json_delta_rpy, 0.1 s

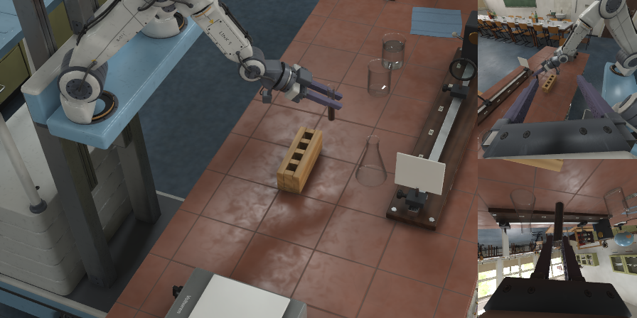R 825 71 179, 73 39 -56, -31 92 23, 18. L 528 297 453, 41 -84 -36, -89 -46 7, 80. Camera 1315 -1310 1411, -36 63 -69, 90 42 -8

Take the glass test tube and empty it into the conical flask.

{"right": {"position": {"x": 10.6, "y": 2.5, "z": -2.3}, "rotation": {"roll": 3.5, "pitch": 1.8, "yaw": -1.0}, "grip": 0.15}}
